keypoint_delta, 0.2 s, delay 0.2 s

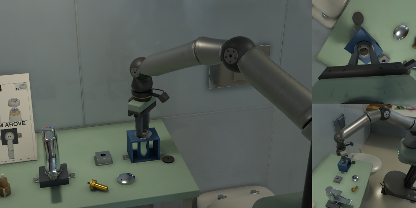R -48 797 1464, 0 100 0, -48 0 -88, 32. Camera 898, 0 43 90, 100 0 0

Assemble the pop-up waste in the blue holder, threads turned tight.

R500500500507499513493499487
